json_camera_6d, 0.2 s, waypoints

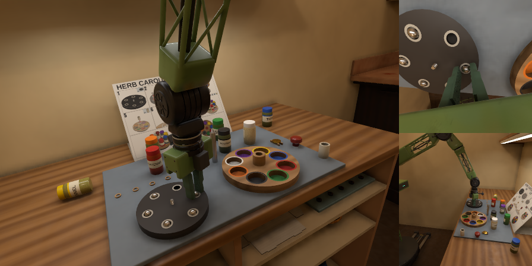R -10 153 523, 11 91 39, 66 -36 66, 20. Base. Camera 372, -11 -91 -39
{"arm": {"position": [-0.010, 0.153, 0.523], "rotation": [-0.741, -0.189, 0.644, 0.663, -0.359, 0.657], "gripper": 0.020}, "base": [0.000, 0.000, 0.000]}

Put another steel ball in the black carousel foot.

{"arm": {"position": [-0.010, 0.153, 0.523], "rotation": [-0.741, -0.188, 0.645, 0.663, -0.358, 0.657], "gripper": 0.030}, "base": [0.000, 0.000, 0.000]}
